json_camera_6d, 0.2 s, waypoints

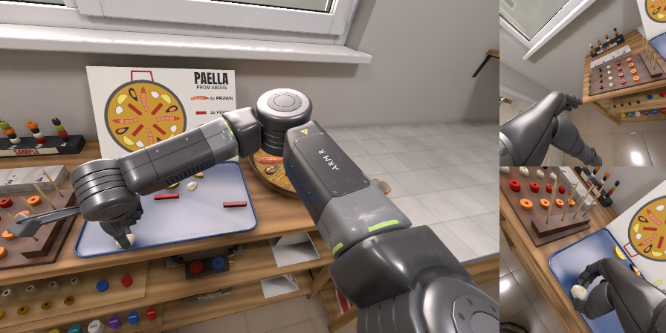R -281 160 475, 1 85 52, -58 -42 70, 23, tips 15 27 125, 24 65 125, 6 65 126, -10 40 65, -21 39 59. L -566 170 86, -10 76 65, 62 55 -56, 96, tips 15 12 123, 21 -106 124, 4 -106 125, -13 -107 122, -28 -104 102. Base. Head -39 34. Camera 480, 10 -76 -65
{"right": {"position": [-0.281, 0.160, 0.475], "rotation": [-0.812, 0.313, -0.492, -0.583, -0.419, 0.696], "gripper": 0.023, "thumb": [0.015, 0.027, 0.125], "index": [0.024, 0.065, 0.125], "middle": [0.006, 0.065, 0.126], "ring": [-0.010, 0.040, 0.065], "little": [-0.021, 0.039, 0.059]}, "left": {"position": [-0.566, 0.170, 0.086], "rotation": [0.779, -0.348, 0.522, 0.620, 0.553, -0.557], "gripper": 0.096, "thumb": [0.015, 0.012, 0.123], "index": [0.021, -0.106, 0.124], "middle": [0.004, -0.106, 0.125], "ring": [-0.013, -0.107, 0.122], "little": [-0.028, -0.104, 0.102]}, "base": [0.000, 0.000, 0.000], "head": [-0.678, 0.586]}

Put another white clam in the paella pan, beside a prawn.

{"right": {"position": [-0.281, 0.160, 0.476], "rotation": [-0.813, 0.313, -0.492, -0.583, -0.419, 0.696], "gripper": 0.008, "thumb": [0.016, 0.037, 0.122], "index": [0.023, 0.061, 0.124], "middle": [0.006, 0.061, 0.124], "ring": [-0.010, 0.040, 0.063], "little": [-0.020, 0.039, 0.057]}, "left": {"position": [-0.565, 0.170, 0.086], "rotation": [0.779, -0.347, 0.523, 0.620, 0.553, -0.556], "gripper": 0.096, "thumb": [0.015, 0.012, 0.123], "index": [0.021, -0.106, 0.124], "middle": [0.004, -0.106, 0.125], "ring": [-0.013, -0.107, 0.122], "little": [-0.028, -0.104, 0.102]}, "base": [0.000, 0.000, 0.000], "head": [-0.675, 0.586]}
